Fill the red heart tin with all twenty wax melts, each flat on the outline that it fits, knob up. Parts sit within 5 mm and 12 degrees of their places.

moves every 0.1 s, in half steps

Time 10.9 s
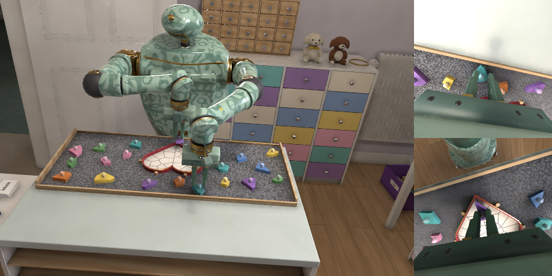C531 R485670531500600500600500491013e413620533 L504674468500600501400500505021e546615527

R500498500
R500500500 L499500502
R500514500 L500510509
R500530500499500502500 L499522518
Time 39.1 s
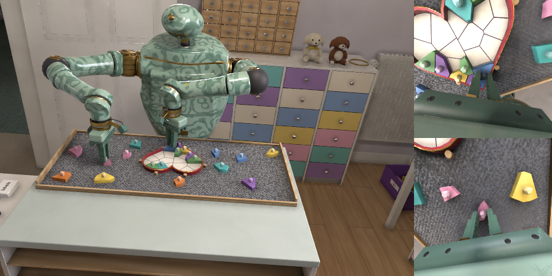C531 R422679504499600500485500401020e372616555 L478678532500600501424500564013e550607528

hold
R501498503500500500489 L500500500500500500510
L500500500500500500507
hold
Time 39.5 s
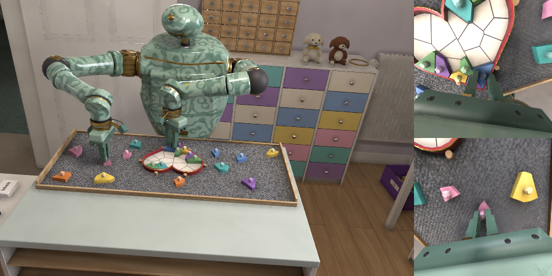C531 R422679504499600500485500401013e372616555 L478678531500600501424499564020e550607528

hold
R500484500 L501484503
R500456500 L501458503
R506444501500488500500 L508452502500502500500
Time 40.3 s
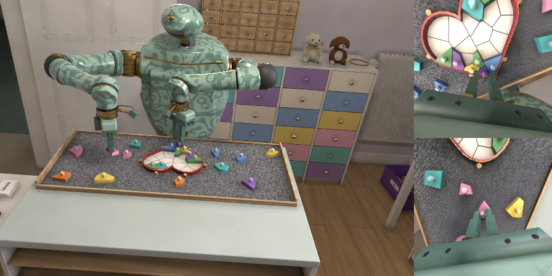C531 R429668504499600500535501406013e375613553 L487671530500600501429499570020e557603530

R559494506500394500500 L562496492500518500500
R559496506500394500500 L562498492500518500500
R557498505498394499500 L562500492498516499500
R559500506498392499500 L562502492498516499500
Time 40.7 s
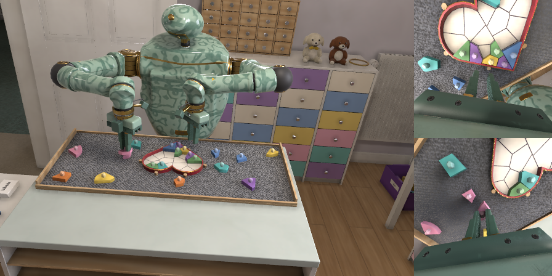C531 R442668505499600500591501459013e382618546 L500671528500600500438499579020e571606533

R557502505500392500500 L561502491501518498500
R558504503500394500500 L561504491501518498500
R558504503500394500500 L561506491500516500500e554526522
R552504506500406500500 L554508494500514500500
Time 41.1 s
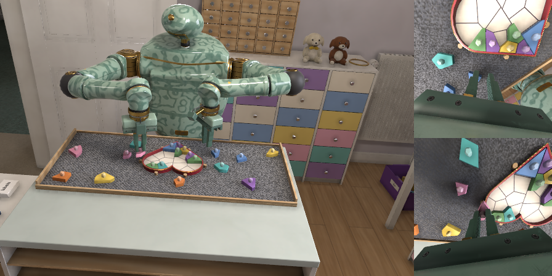C531 R454669505499600500593501536013e391624540 L513672525499600501449499586020e584610537

R539504504500426500500 L543510497500512500500
R524504502499454497500 L527508497
R510502503499480497500 L510504499501502498500
hold
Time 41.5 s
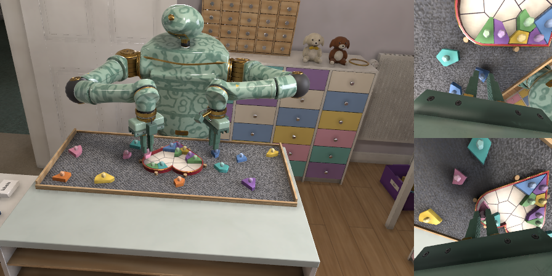C531 R459670506500600500580501561013e396629538 L518673524500600501453499588020e589613539

hold
hold
R500516500 L509512505
R500532500502500501500 L513524510498500499500
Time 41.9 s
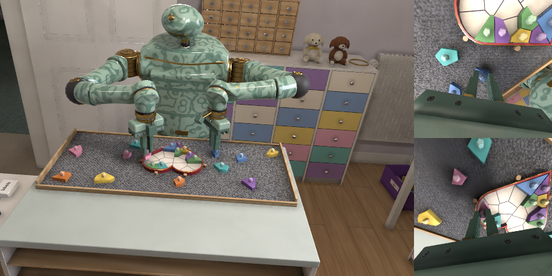C531 R458672506500600500580500560013e396629538 L519675525500600501453499588020e589613540

R502536501 L513528510
R502528501 L510524506
R498520499 L506514506
R495512497
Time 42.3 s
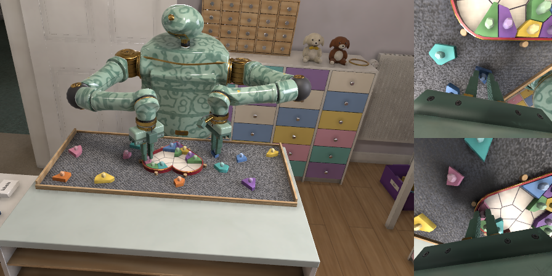C531 R458678505499600501580500561013e396634538 L520679526500600501453500588020e591616540

hold
R498500499
hold
hold
R499498502500500500510 L500500500500500500489
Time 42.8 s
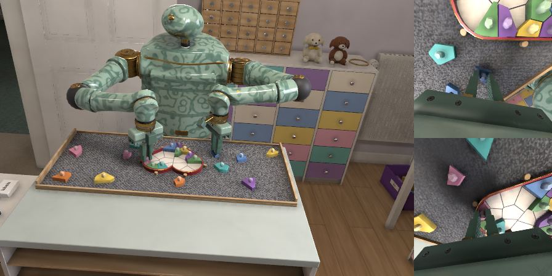C531 R458678505499600501580500561013e396635539 L520679526500600501453499588020e592616540

R499498502500500500507
hold
hold
R500494500 L501494503
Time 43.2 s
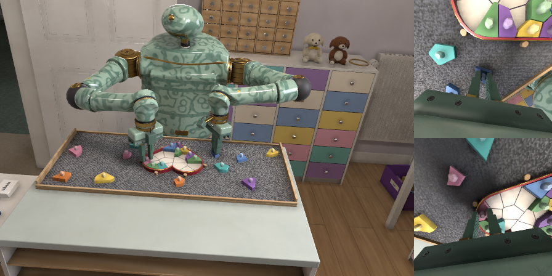C531 R458678505499600501580500561020e396635539 L520679526500600501453499588013e591617540

R500472500 L501470503
R499452502497504501500 L497446501
R495460504497520501500 L489448496
R487484506500540500500 L478464490500498500500
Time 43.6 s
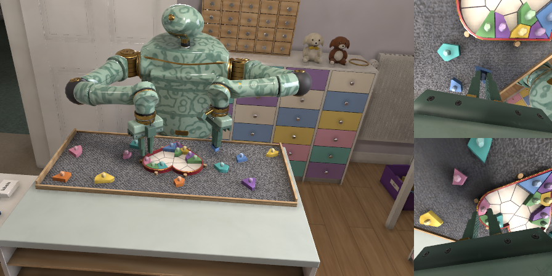C531 R458671505499600499583501556020e395629538 L520671526500600501453500588013e591611541

R477496508501564498500 L464480482500496500500
R471496511500584500500 L454490476500494500500
R468494512500592500500 L450492474
R468494512500594500500 L450494474499496502500
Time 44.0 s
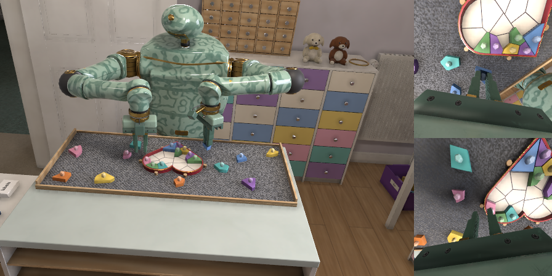C531 R452670507499600499600501503020e389623541 L511668521501600501450499587013e582608536

R468496512500596500500 L450496474499494502500
R468496512502596501500 L449496476499494502500
R468496512502594501500 L451496477500494500500
R470498513500594500500 L452498475
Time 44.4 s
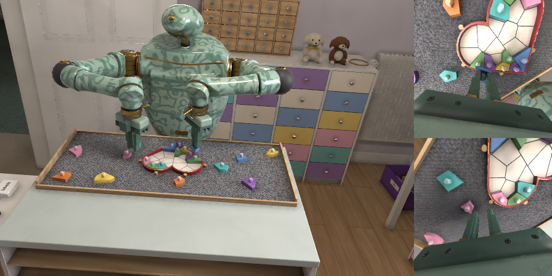C531 R445670509499600500578501437020e383616546 L500668516500600501446499584013e571607532

R470500513500594500500 L450500474499496502500
R468500512500594500500 L450502474497494501500
R468500512500594500500 L450502474497494501500
R468500512500594500500 L451504477499494502500
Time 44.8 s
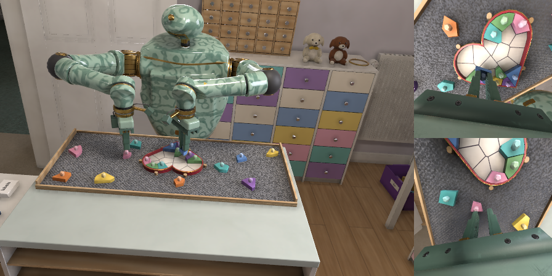C531 R439670512499600500520500402020e378611551 L489668510500600501443500582013e559608529

R468500512500594500500 L451504477
R471502511500592500500 L452506475500496500500
R475502511500576500500 L461504480498496499500
R482500508500554500500 L473504487
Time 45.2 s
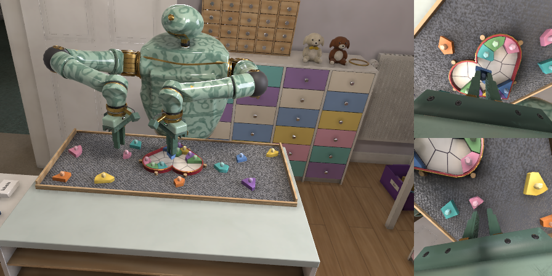C531 R432671514500600500457499410020e374607555 L479670506501600501441499580013e548609528

R491498504500528500500 L486502492499498502500
R499500502502510501500
R502500501
hold
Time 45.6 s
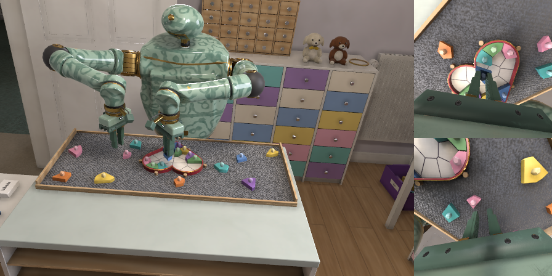C531 R431671515499600500445500416020e374606556 L477670504500600501440499580013e547610528

L501500503
L502516501
L502532501
L500534500498500499500
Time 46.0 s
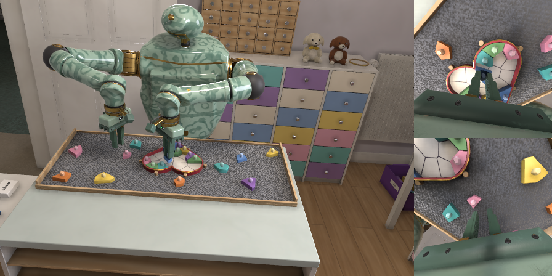C531 R431671515499600500445500416020e374606556 L477673505500600501440499580013e547612527

L500528500
L501520498
L500512496
hold
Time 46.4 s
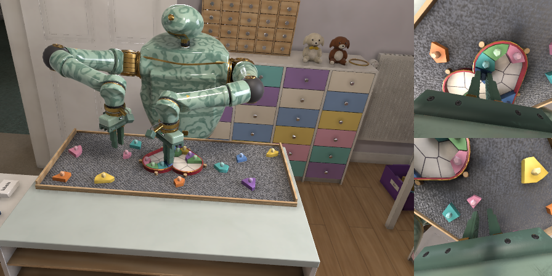C531 R431671515499600500445500416020e374606556 L477678504500600500440500580013e546615527

L500500500
hold
hold
L502500501500500500510
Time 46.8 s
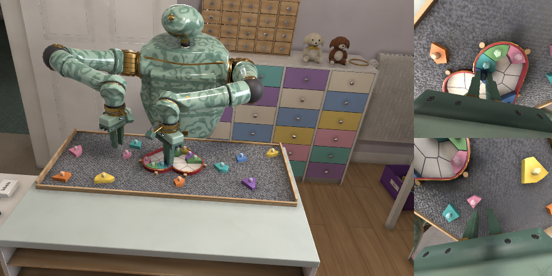C531 R431671515499600500446500416020e374606556 L477678504500600500440500580013e546615527

L500500500500500500507
R499498502 L499494502
R495496501 L499470502
R490494501 L501452498502498501500
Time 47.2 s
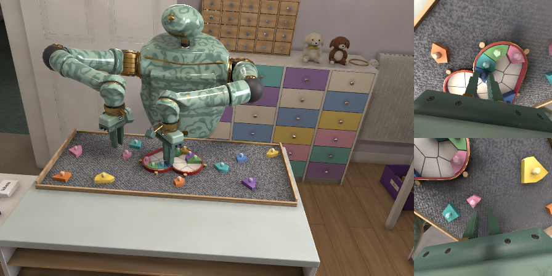C531 R431671515499600500445500416020e373606556 L477676504500600500440500580020e546614527

R483492502498500499500 L510462478502488501500
R478492502 L520482449500474500500
R477494501 L531498417500456500500
R477494501 L539504396500446500500
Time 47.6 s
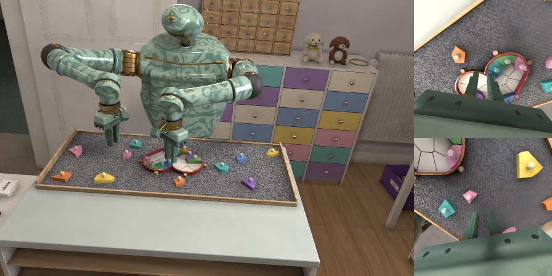C531 R427669515500600500446500416020e370606559 L481671493500600501426499567020e545612527

R478494502 L537510406500452500500
R477494503 L527512432498464499500
R480496503 L516508463498480499500
R487496502 L505504487
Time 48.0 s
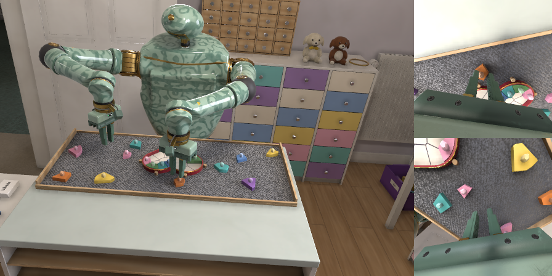C531 R422668515500600500446500416020e368607562 L486673478500600501411499545020e540615527

R495498501
hold
hold
hold
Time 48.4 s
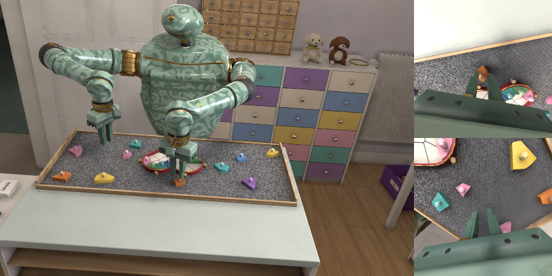C531 R421668515500600500446500416020e367607563 L486674477500600501411500545020e539615527

L504510509
L507524516
L507528516
R500498500 L505524512
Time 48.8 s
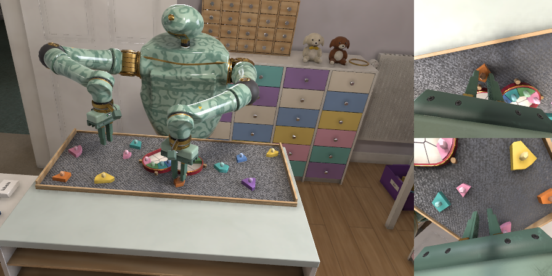C531 R421668515500600500445500416020e367607563 L487678480500600501411500545020e543617527

L502514508
hold
hold
hold
L500498500500500500489
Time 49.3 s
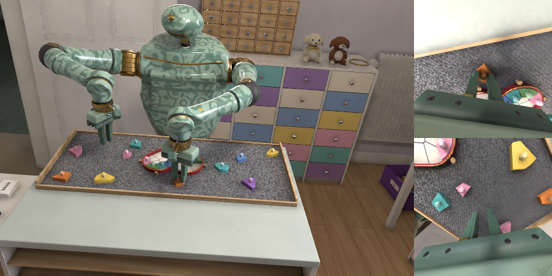C531 R421668515500600500445500416020e367607563 L488680480500600501411500545020e544618527

hold
hold
hold
L499484502
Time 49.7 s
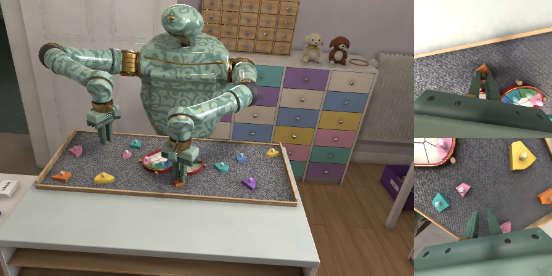C531 R421668515500600500445500416020e367607563 L488679480500600501411500545013e544618527

L499456502
L493444512498504499500
L480454528500512500500
L460472546500522500500
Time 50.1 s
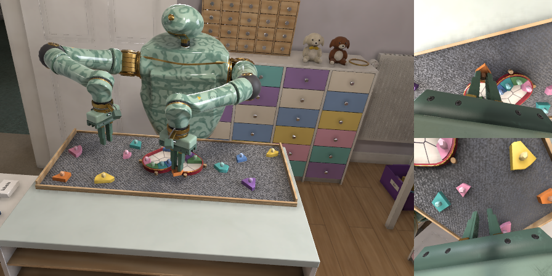C531 R421668515500600500445500416020e367607563 L485670484500600500413500550013e544612527

L442484566500532500500
L431492580500538500500
L429498584502540501500
L437504575502536501500
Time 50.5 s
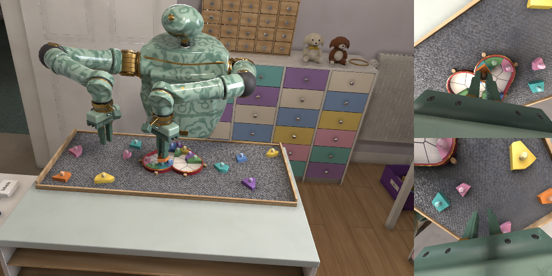C531 R421668515500600500445500416020e367607563 L471669501500600500430500572013e540610528

L451508557500528500500
L469506538500518500500
L487502518
L498500503
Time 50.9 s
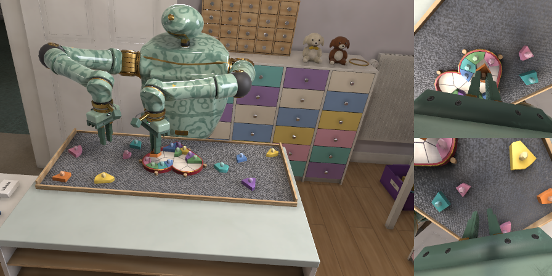C531 R421668515500600500446500416020e367607563 L466670508500600500439500579013e536611528

hold
hold
L500516500
L500532500
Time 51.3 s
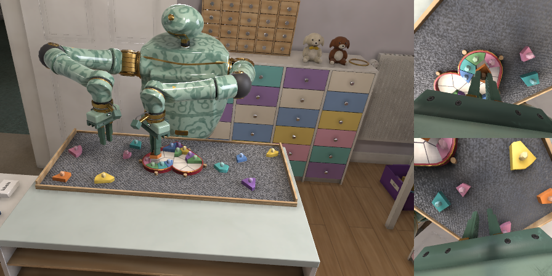C531 R421668515500600500445500416020e367607563 L466672507500600501439500579013e536612528

L502536501
L502528501
L501520498
L499512495
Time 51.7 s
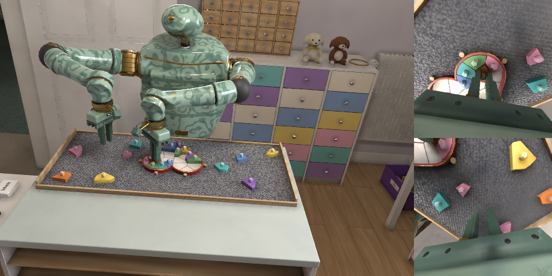C531 R421668515500600500445500416020e367607563 L466678507500600501439500579013e536616528

hold
L500500500
L502500501
hold
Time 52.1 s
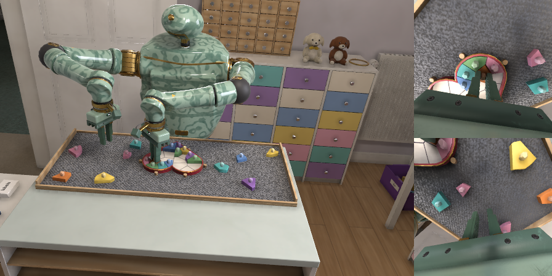C531 R421668515500600500445500416020e367607563 L466678506500600501439500579013e535616528

hold
hold
L500500500500500500510
L500500500500500500507
hold
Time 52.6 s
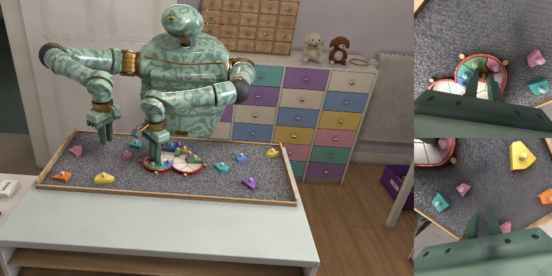C531 R421668515500600500445500416020e367607563 L466679506500600501439499579020e535617528

hold
R503500502 L501482503
R506500501 L501456503
R513500501 L515452497
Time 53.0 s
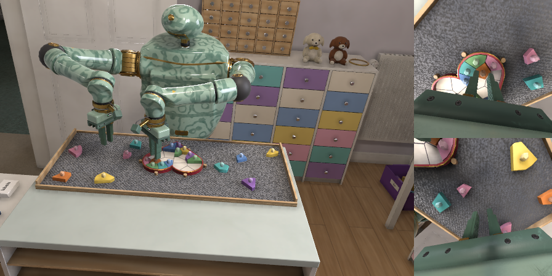C531 R422668515500600500445500416020e368607562 L466673506500600501439500579020e535614528

R520500502 L538472490
R525502500 L572490479
R525502500 L603496469
R523502499 L619494464
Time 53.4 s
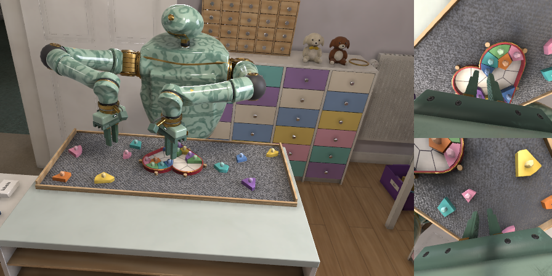C531 R427669515500600500445500416020e370606560 L483671500500600500438499579020e548612527

R523504499 L625496463
R523504499 L625498463
R524504502 L625500463
R524504502 L624500465
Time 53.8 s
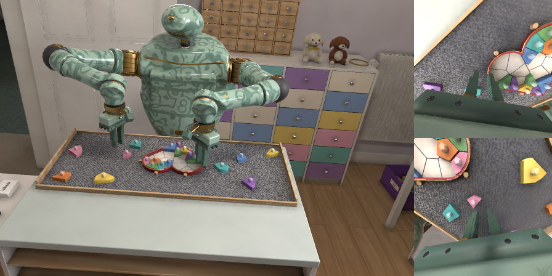C531 R432670515500600500445500416020e373606556 L509670492499600501439499579020e569614530

R524506502 L626502464
R523506499 L625504463
R523508499 L625506463
R522508501 L610508468
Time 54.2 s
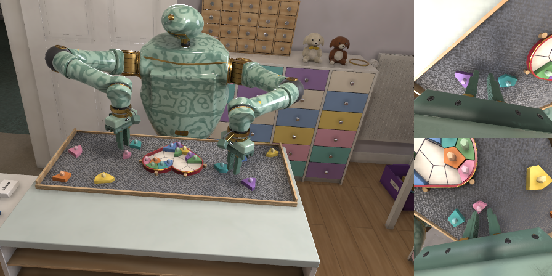C531 R437672514500600500446500416020e377606553 L535672483499600501439499579020e584617536

R522506501 L586512475
R521506500 L555510485
R516506500
R511504501 L504500500
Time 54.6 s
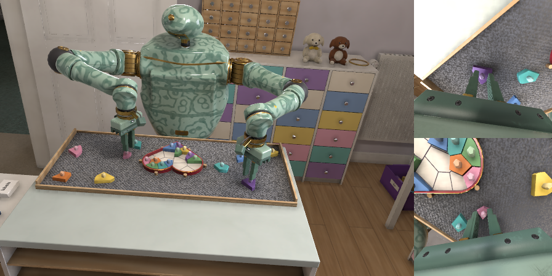C531 R441673514499600500446499416020e380606551 L545673480499600501439499579020e589620538

R503500502
hold
hold
hold
R493512505
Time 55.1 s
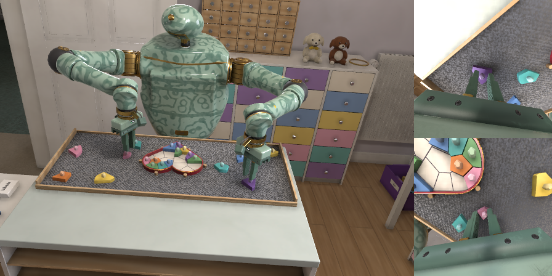C531 R441673514500600500446499416020e380606550 L545673480500600501439499579020e589620538

R485524510
R485528510
R489522507
R494514506
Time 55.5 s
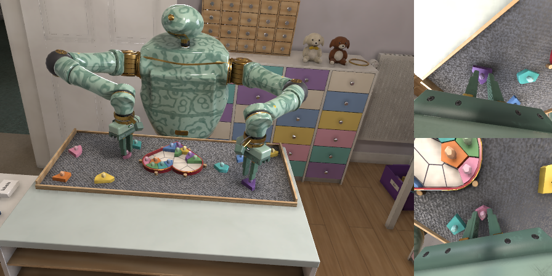C531 R438679516500600500445500416020e378609551 L545673480500600501439499579020e589620538

R498504503
hold
hold
R500498500502500501489
hold
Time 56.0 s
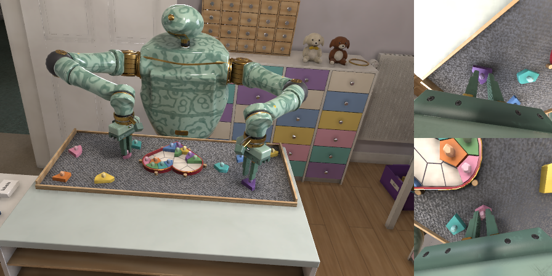C531 R438679516499600501446500416013e377610551 L545673480500600501439499579020e589620538

R500498500500500500500
hold
R501484503
R501456503
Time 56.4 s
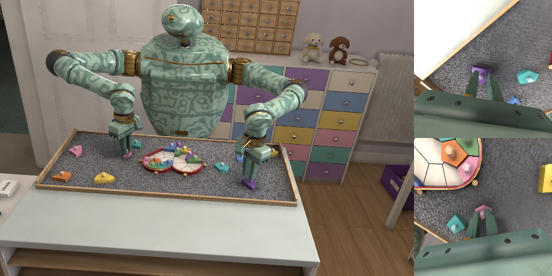C531 R438677516499600500445500416013e377609552 L545673480500600501439499579020e589620538

R507444504500490500500
R519456504500470500500
R533476503500446500500e525490484
R549486503500426500500
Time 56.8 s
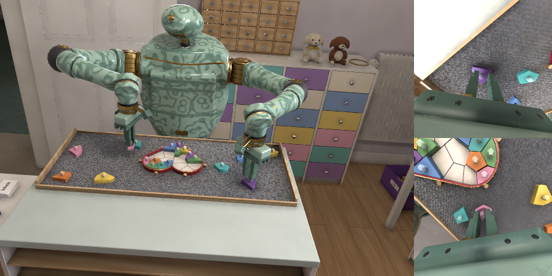C531 R443669516499600500471500404013e380605551 L545674480500600501439499579020e589620538

R558490503500412500500
R562492505500406500500
R560496504500406500500
R560498504500406500500
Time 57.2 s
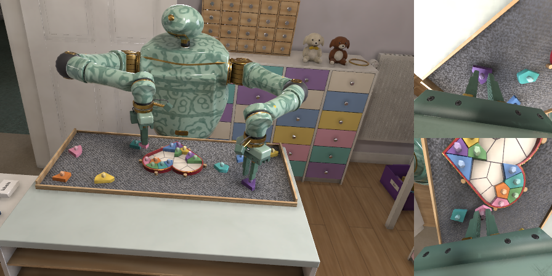C531 R456668517499600500539501408013e389608544 L545673480500600501439499579020e589620538

R560498504500406500500
R562498505498406499500
R560498504499406497500
R560500504501406498500
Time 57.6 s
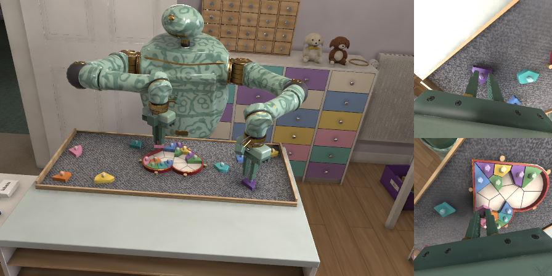C531 R469667517499600500589501454013e399614538 L545673480500600501439499579020e589620538

R560502504500406500500
R560504504498406499500
R560504504498406499500
R560506504498408499500
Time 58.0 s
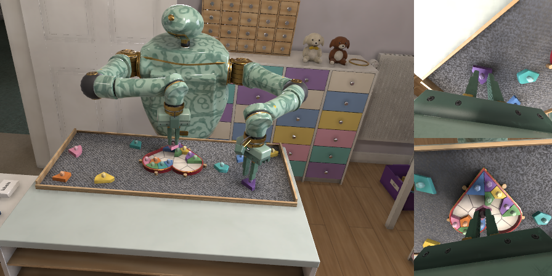C531 R482668517499600500598501522013e411621533 L545673480500600501439499579020e589620538

R554506503498418499500
R542506503500434500500
R526504503500458500500
R511502501
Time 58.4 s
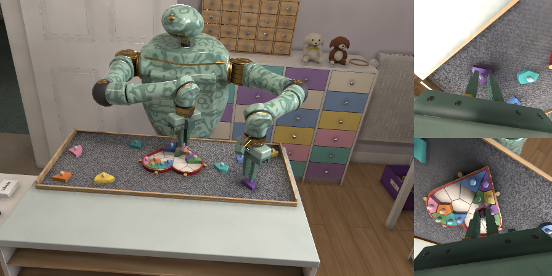C531 R490670517499600499581502559013e421627532 L545673480500600501439499579020e589620538

hold
R499498502501500498500
hold
R499500502500500500500
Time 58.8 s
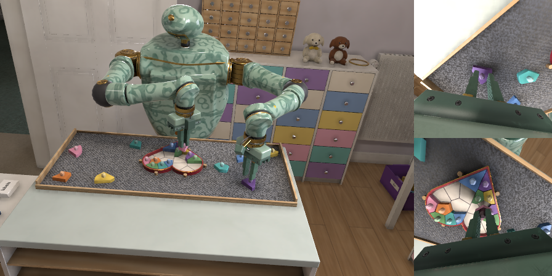C531 R490670517499600500580501560013e421628532 L545673480500600501439499579020e589620538

hold
hold
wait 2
R499516502 L506512506
R499532502 L510524510
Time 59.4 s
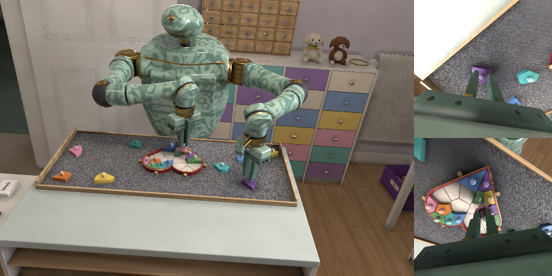C531 R490671517499600500580501559013e421629532 L545674480500600500439499579020e589620538

R499536502 L512528511
R501528503 L508522509
R502520504 L503512506
R502512504 L502504504
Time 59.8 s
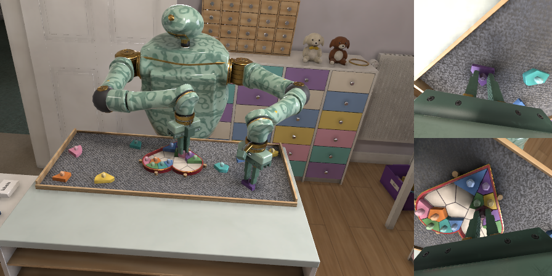C531 R490678518499600500580501559013e421634532 L547679482500600501439499579020e592623540

R501506503
hold
R501500503
hold
R501500503500500500510 L500498500500500500489
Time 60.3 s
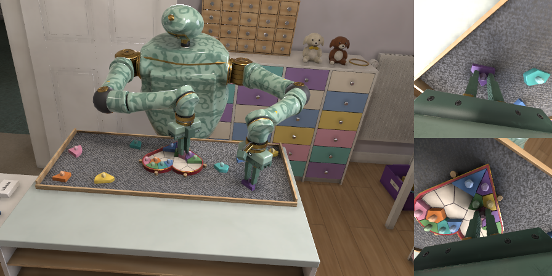C531 R490678518499600499580501559013e421634532 L547679482500600501439499579020e592623540

R499500502500500500507
hold
L499498502
R500494500 L499494502
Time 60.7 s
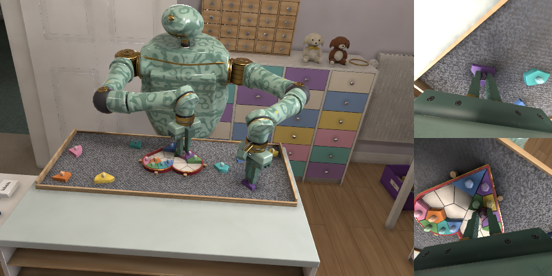C531 R490678518499600500580501559020e421634532 L547679482500600501439499579013e592623540

R500472500 L499470502
R496450502e498468499 L498446503500504500500
R483458509500498500500 L483446509500520500500
R467482513500494500500 L468464516500542500500
